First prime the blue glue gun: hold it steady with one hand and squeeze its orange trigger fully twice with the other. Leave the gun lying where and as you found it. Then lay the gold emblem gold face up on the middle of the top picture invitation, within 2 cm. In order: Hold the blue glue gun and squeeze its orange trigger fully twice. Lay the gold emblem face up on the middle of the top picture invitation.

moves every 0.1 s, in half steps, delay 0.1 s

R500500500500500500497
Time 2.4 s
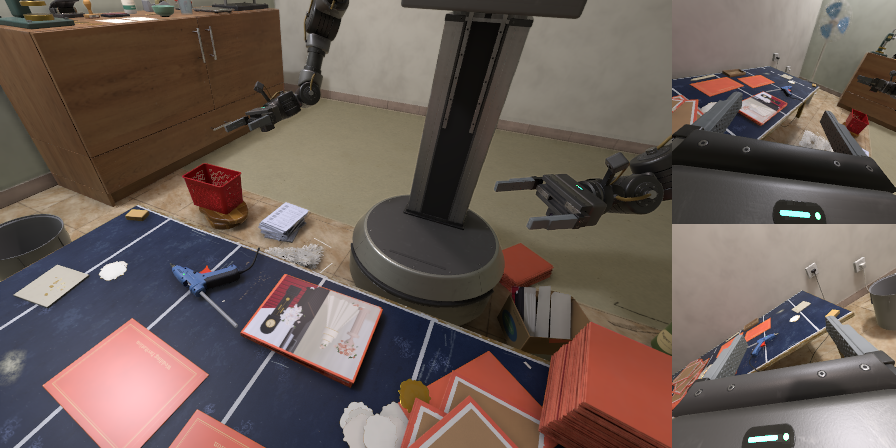C538 R431592480442507419423529557110e492529555 L584581372401507492492500600110e700532393

R502498492 L494496499498502500500
R504498480502502498489 L486492499497504497495
R507496461507506495500 L468482497491510494500
R510494437512508494490 L448472494483516492496
R515492417516508493500 L430464492480520489500
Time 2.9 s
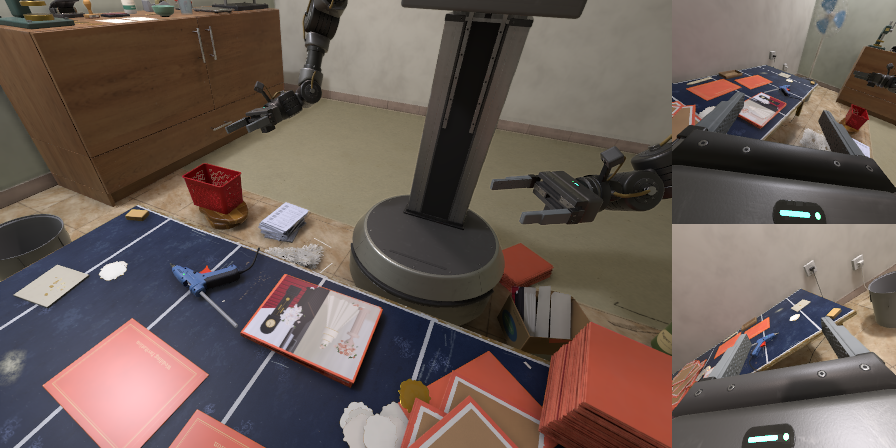C538 R433591470439514422427528562089e489528555 L576576371401511500501509600101e696531388

R517490407518510492491 L422460492478522487496
R518490404519510490500 L420456492476522486500
R518488402519510490492 L420456492476524486497
R518490402518512492500 L420458490476524486500
R518490402518512492495 L418456490476524486500
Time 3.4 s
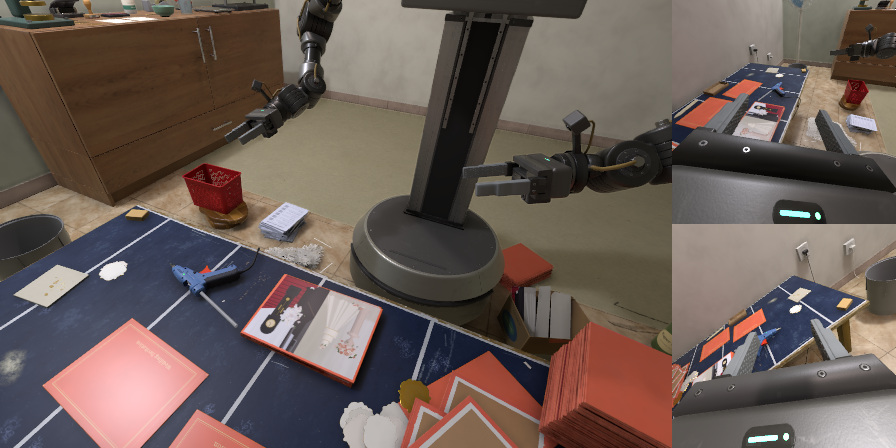C538 R437588446434530431435522573072e486534546 L556566370404523516522527594094e681527371

R518490402519510490500 L420458490476524486500
R518488404517510489500 L422458491476524486496
R520490404517512489500 L422458491476524486500
R520490404518512492497 L421458488476524486500
R518488404518512492500 L421456488476522486500
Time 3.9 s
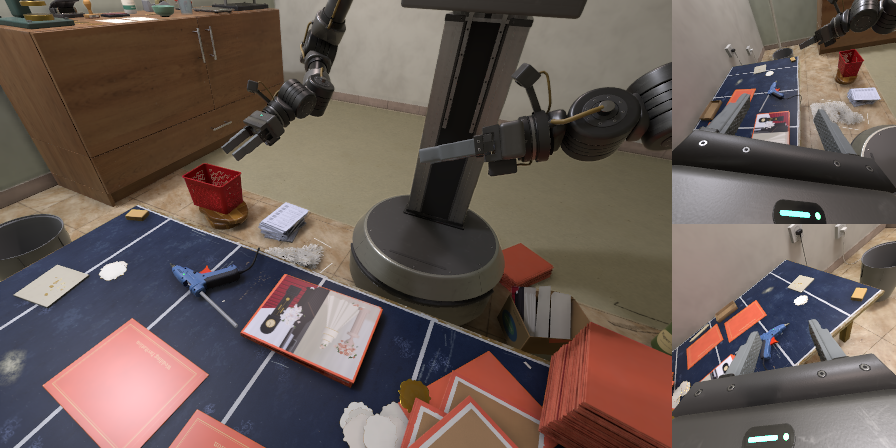C538 R442585417430547447446514583064e491551522 L532553367414541530548544576090e657517355

R518490404519512490500 L423458489476522486500
R522490402519510490500e518530350 L423458489476524486500
R523488401519510490500e474500342 L421458488476524486500
R521490408516510491500e435468346 L425460489478522489500
R517490418516510493500e426450354 L432462491480520489500
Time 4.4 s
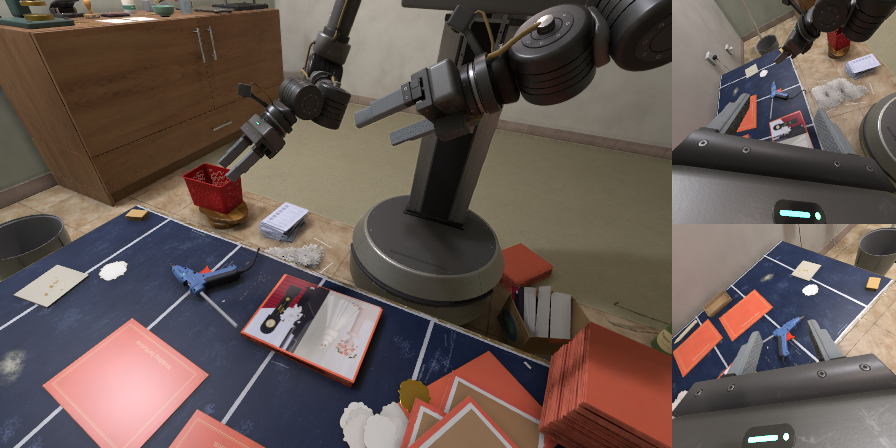C538 R448582391430561462455504589064e489554482 L512542364427557537567551554090e627499347

R510490439512510494500e450452386 L449470490484514490500
R508490457507506495500e476466423 L466478494487510493500
R505494479505502497500e492484461 L484488498
R502498492e497494485 L494496499498502500500
R500500498e500498498
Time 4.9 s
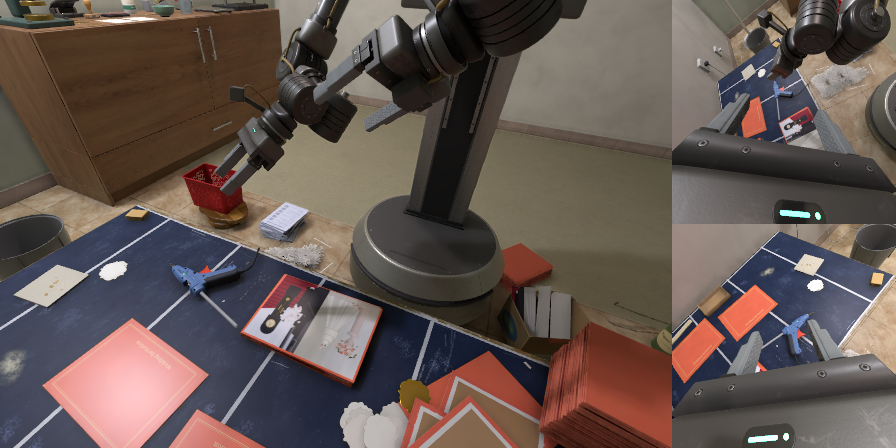C538 R449581383430564468459500591064e481547464 L505539363432563537573552545090e614489347

L500500500
hold
hold
R500502500 L500502500
R500512500e500512498 L500512500e500508500
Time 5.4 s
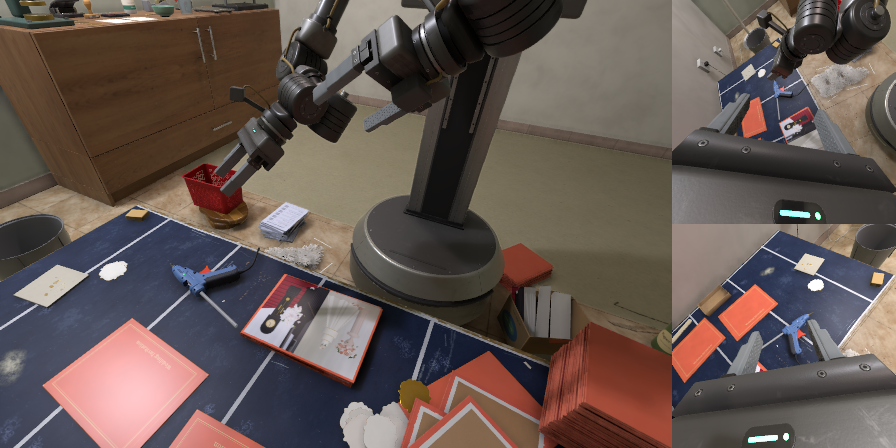C538 R449581383430564468458500591064e482547464 L505539363432563537573552545090e614489347

R500524500e499524496 L500524500e500522498
R500536500e499536496 L500536500e500536500
R500544500e502542500 L500544500e500544500
R500552500e505546505 L500552500e500548502
R500552500e505546505 L500550500e500548502
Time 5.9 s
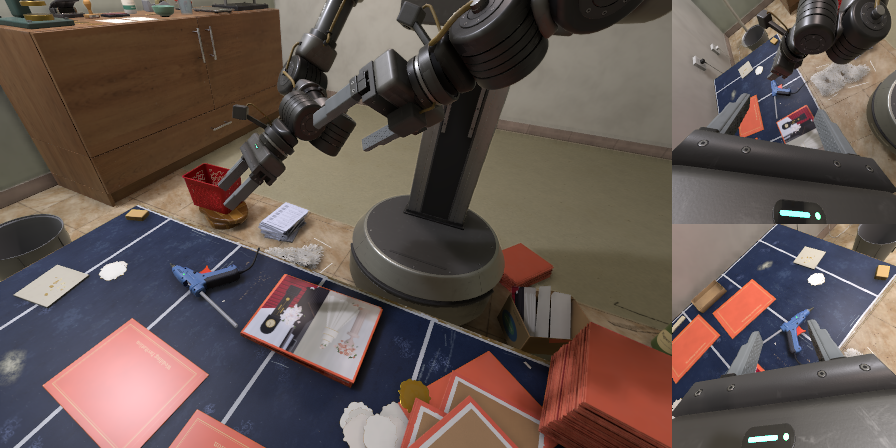C538 R449593383430564468458500591064e482557465 L505551363432563537573552545090e614499347

R500546502e502544502 L500546500e500544500
R500540502e498542498 L500542500e500542500
R500544500e500544500 L502544500e500544500
R500542500e500542498 L500540500e500542500
R500544500e500544500 L500544500e500544500
